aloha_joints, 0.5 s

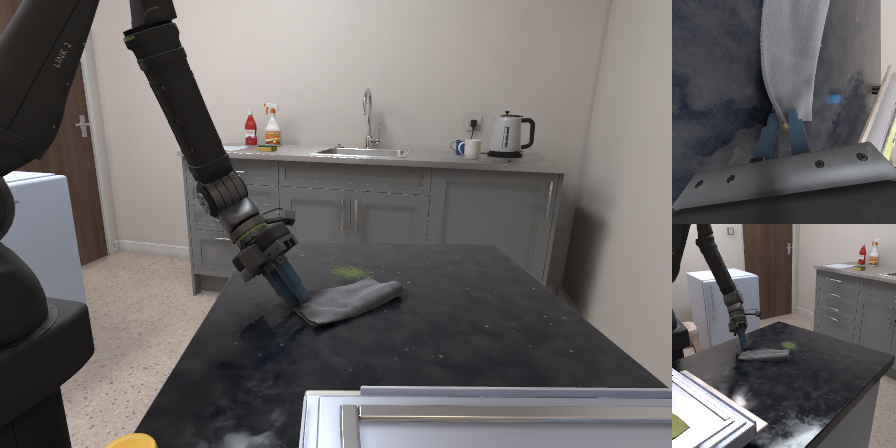R joints -56 37 121 -87 39 58, 363 258 23, 66 -14 -74, 72 -16 67, 16. Camera 578 -343 329, -23 94 -27, 97 24 2
[-0.973, 0.653, 2.115, -1.517, 0.673, 1.004, 0.14]

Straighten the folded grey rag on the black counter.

[-0.995, 0.636, 2.123, -1.486, 0.682, 0.990, 0.14]
